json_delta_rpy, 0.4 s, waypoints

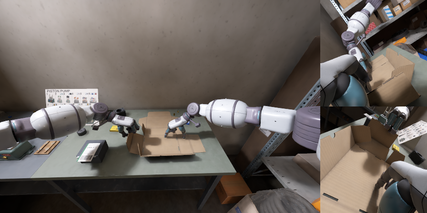R 752 -102 20, 0 1 -100, 7 100 1, 77, tips 24 -10 151, 22 120 155, 9 54 93. L 703 170 86, 0 -32 -95, -3 95 -32, 9, tips 23 -24 134, 30 -52 80, 8 -54 93. Base. Head 0 33. Camera 212 0 622, 84 0 -54, 0 -100 0

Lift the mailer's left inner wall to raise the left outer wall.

{"right": {"position": {"x": -1.2, "y": -0.9, "z": -10.4}, "rotation": {"roll": -0.6, "pitch": 0.3, "yaw": 0.0}, "grip": 0.63, "thumb": {"thumb_x": 1.3, "thumb_y": 0.9, "thumb_z": 0.2}, "index": {"index_x": 1.0, "index_y": -1.4, "index_z": 0.2}, "middle": {"middle_x": -0.1, "middle_y": -0.2, "middle_z": 0.3}}, "left": {"position": {"x": -22.1, "y": -73.3, "z": 31.8}, "rotation": {"roll": 7.1, "pitch": 0.3, "yaw": 0.1}, "grip": 0.06, "thumb": {"thumb_x": 0.8, "thumb_y": -2.1, "thumb_z": -1.1}, "index": {"index_x": 0.4, "index_y": 0.6, "index_z": -0.4}, "middle": {"middle_x": 0.0, "middle_y": -0.5, "middle_z": -0.2}}, "base": {"forward": -0.1, "left": 0.0, "turn_left": 0.0}}
